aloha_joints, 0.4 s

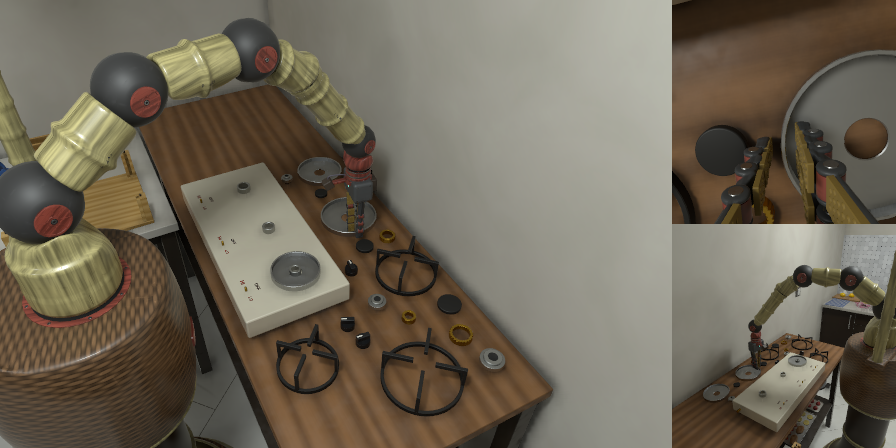R joints -27 56 24 63 -1 37 26, 657 311 28, 0 -1 -100, -2 100 -1, 21. Torso joints 410. Base. Camera 310 -748 1008, 20 73 -66, 96 -27 -1
[-0.463, 0.969, 0.422, 1.106, -0.018, 0.642, 0.462, 0.16, 0.410, 0.000, 0.000, 0.000]

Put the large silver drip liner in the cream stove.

[-0.464, 0.972, 0.423, 1.105, -0.018, 0.636, 0.462, 0.16, 0.410, 0.000, 0.000, 0.000]
